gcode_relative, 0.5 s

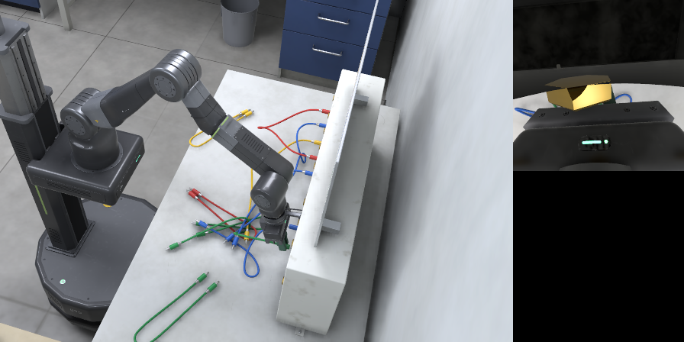R 726 -181 879, 27 0 -96, 2 -100 0, 13. Base. Camera 806 -1040 2190, -13 64 -76, 96 27 6

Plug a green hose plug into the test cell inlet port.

G91 G1 X12.9 Y0.4 Z0.1 A0.0 B0.0 C0.0 S0.2
M100 (base) -0.3 0.0 0.0
